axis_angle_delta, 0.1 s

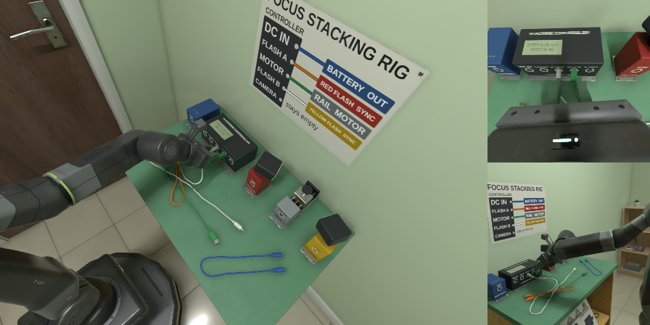R 600 31 83, 71 0 -71, 1 -100 0, 28. Base. Camera 303 -316 701, 46 33 -82, 70 -71 10

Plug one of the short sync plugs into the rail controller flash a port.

position: -1.2 1.8 0.6; rotation: 0.00 0.00 1.00 8.3; gripper: 2.5
base: 0.0 0.0 0.0
